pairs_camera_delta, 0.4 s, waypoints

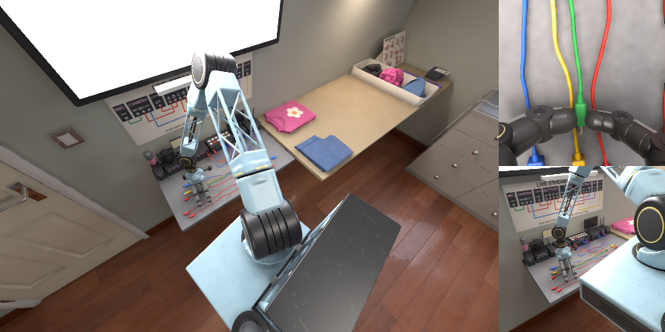R -300 135 1118, 5 66 75, 39 68 -63, 7, tips 0 -17 158, 30 112 167, 0 13 160, -30 112 167. Base. Camera 994, 0 -59 -81

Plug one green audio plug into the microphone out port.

position x=-42 y=+14 z=-56 grip=-7 thumb thumb_x=+0 thumb_y=+5 thumb_z=-2 index index_x=+0 index_y=-13 index_z=+8 middle middle_x=+0 middle_y=-8 middle_z=-4 ring ring_x=+0 ring_y=-13 ring_z=+8 | base forward=+0 left=+0 turn_left=+0.0
